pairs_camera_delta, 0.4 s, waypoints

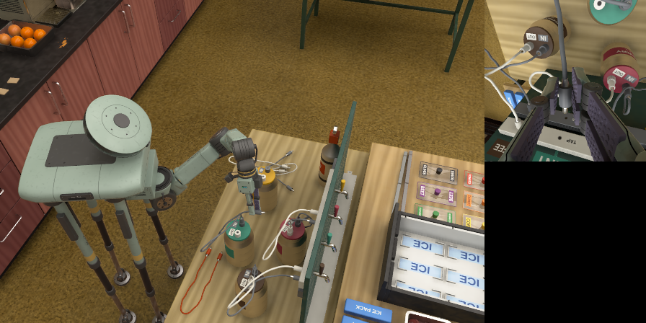R 38 169 1704, 14 86 50, 32 -51 80, 16. Base. Camera 1822, -4 -67 -75

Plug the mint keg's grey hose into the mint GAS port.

position x=-1 y=+0 z=-1 grip=-16 | base forward=+72 left=+16 turn_left=+0.0
